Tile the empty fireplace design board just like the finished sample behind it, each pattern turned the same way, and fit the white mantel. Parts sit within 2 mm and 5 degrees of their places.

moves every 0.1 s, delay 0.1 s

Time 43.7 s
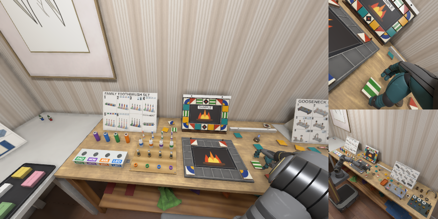C534 R630642335500600502508498600053t513506605i517572605m503572605e570561275

R499516501
R499516501
R500514500
R500510500t500503500i500498500m500497500
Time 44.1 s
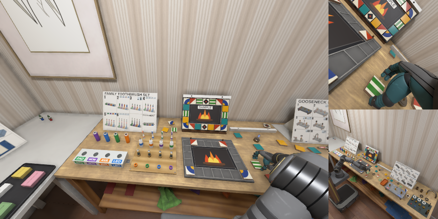C534 R630647336500600502508498600053t513506605i517572605m503572605e571563276

R500506500t500508500i500495500m500495500
R500504500t500505500
Rt500504500i500495500m500495500
Rt500504500i500495500m500495500
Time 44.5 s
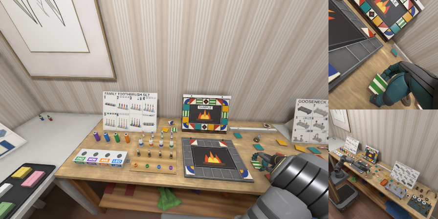C534 R630650335500600502508498600044t513512605i517568605m503568605e572563276

Rt500499500i500495500m500495500
Rt500506499i500497499m500499499
Rt501514498i500494499m500498499
Rt501520497i500491499m500497499
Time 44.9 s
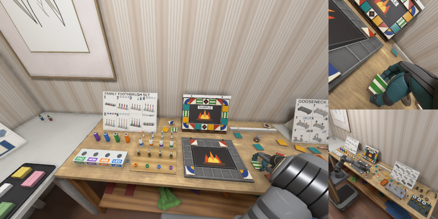C534 R630650335500600502508498600041t513512605i517565605m503565605e572563276

Rt501518497i500490499m500495499
R500492501t501518497i500487498m500492499
R499478501
R492465506
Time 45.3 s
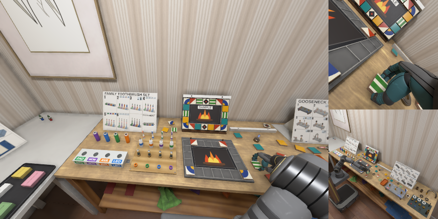C534 R630648336500600502509498600039t513514605i518565605m503566605e571562275

R478458513t501518496
R463463521
R450473527499499500500
R443484531
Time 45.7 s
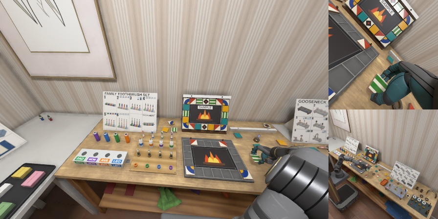C534 R622635340500600502509498600039t513514605i518565605m503565605e562557273

R440492533t501517497i500489498m501494498
R440496533
R440499533
R439499533501499501500
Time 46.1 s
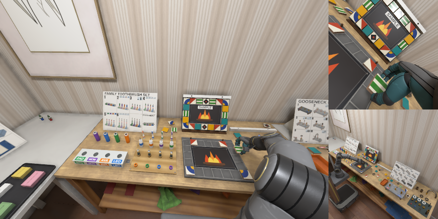C534 R601632351501600501508499600039t513513605i518565605m504565605e553554271

R439500533
R439501533t501519496m500493499
R440504533500499500500
R443508531
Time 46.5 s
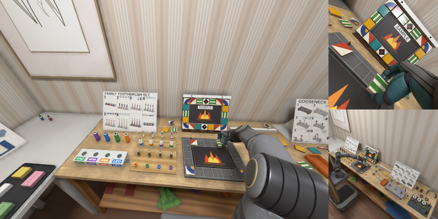C534 R580633363500600501507499600039t513513605i518565605m504565605e549554273

R448514528
R460519522
R474523514t501518496
R487519507
